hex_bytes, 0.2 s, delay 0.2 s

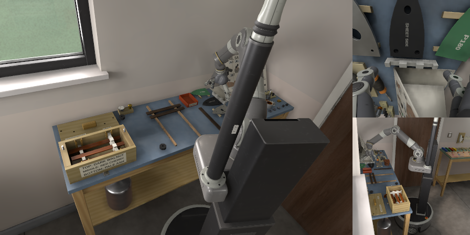R 390 807 1292, 24 96 14, -51 1 86, 150, tips 0 -88 176, 30 125 157, 0 85 178, -30 123 159. Base. Camera 866, 7 63 77, 99 -11 0

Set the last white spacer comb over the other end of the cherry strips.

82E80389B80080080002F800800800800800800800800800800800800800800800
